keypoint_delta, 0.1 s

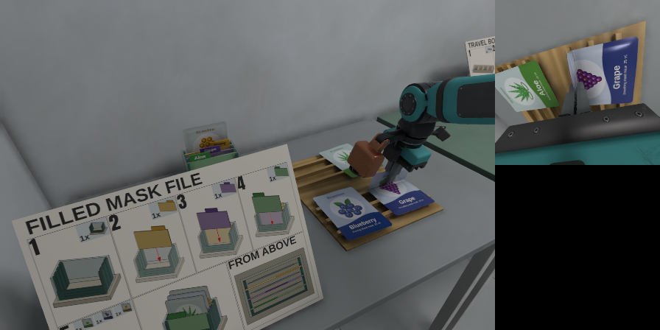R 354 473 613, -6 99 16, 36 17 -92, 2. Camera 527, -3 56 83, 100 5 0

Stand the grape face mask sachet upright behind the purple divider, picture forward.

R500499499502501497499499505
